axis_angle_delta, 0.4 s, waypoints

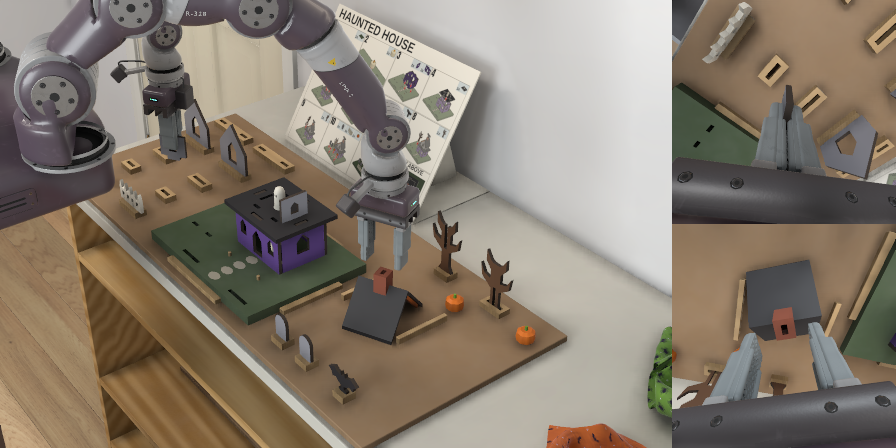R 458 -402 135, 0 0 -100, -42 91 0, 47. L 384 140 129, 0 1 -100, 84 54 1, 6. Base. Camera -428 -1518 1107, 49 69 -54, 81 -59 -2

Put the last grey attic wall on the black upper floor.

right position: 0.0 0.0 0.0; rotation: 0.96 -0.29 -0.02 0.1
left position: 1.8 -11.2 2.0; rotation: -0.02 0.01 1.00 30.3; gripper: 0.0
base: 0.0 0.0 0.0
